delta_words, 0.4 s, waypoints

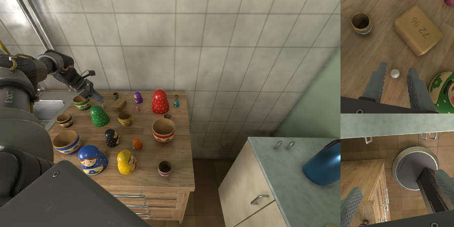R 363 262 56, 0 100 0, 14 0 -99, 110. L -395 504 659, 47 86 16, 33 0 -95, 31. Base. Head 31 43. Camera 564, 0 68 73, 100 0 0

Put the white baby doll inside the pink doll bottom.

R right 0 L right 4 down 17 B500500500
